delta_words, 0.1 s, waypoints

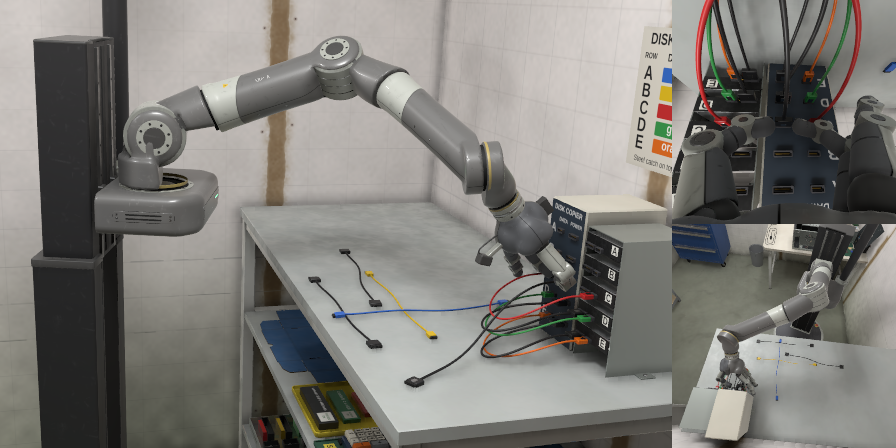R 428 478 1472, 60 76 23, -30 -4 95, 21, tips 0 -23 158, 30 103 174, 0 21 161, -30 104 171. Base. Camera 613, 1 26 97, 100 -5 0

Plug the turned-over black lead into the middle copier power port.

R left 7 tipnear 1 cw 1 tipright 2 close 7t500505500i500522483m500495500r500521485 B500500500
